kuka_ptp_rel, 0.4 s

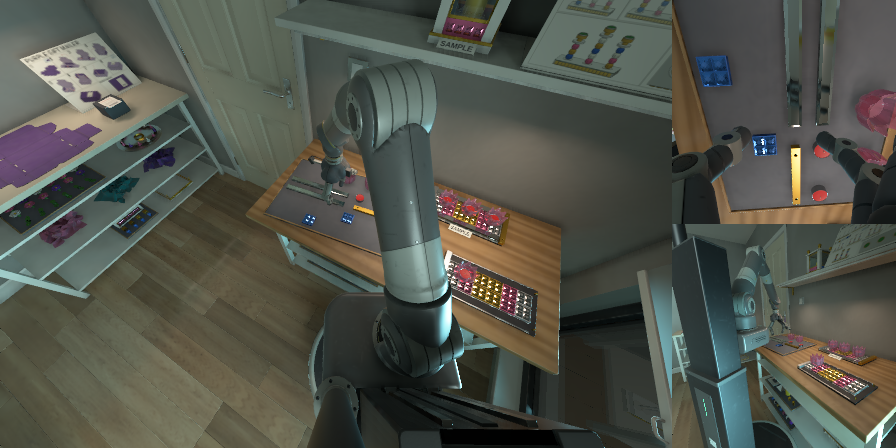R joints -20 36 -3 100 -13 51 32, 605 163 117, 3 -3 -100, 89 -46 4, 79, tips 0 -52 176, 30 125 157, 0 50 178, -30 123 158. Torso joints 770. Camera 9 157 825, 53 0 -85, 1 -100 0

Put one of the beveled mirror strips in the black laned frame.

PTP_REL {A1 -3.87, A2 10.39, A3 0.98, A4 -15.39, A5 -2.24, A6 5.53, A7 -0.22}
GRIP(78.8)
